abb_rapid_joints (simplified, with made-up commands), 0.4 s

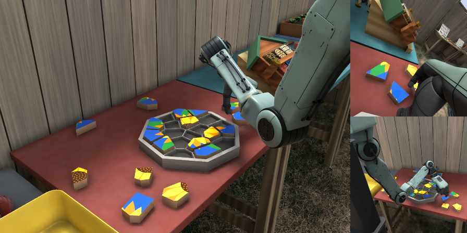R joints 27 12 101 -39 -110 77, 440 -321 72, 0 1 -100, -49 -87 -1, 38, tips 19 17 149, 19 95 150, 8 53 89, -13 48 80. Torso joints 727. Base. Camera -37 667 606, 54 -70 -47, -79 -61 0
MoveAbsJ [27.1,12.2,101.1,-39.2,-109.6,77.1], v10, fine, tool0;
g_MoveTo 38.4;
Set_thumb [19.2,16.6,148.6];
Set_index [19.4,95.4,150.0];
Set_middle [8.3,52.8,89.1];
Set_ring [-13.3,48.5,79.8];
Set_torso [727.4];
Set_base [0.0,0.0,0.0];

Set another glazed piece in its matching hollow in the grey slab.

MoveAbsJ [28.9,17.0,91.1,-39.3,-111.4,88.2], v100, fine, tool0;
g_MoveTo 38.7;
Set_thumb [19.0,16.7,148.7];
Set_index [19.5,96.2,150.0];
Set_middle [8.3,52.8,89.2];
Set_ring [-13.3,48.8,80.1];
Set_base [-0.1,0.0,0.0];
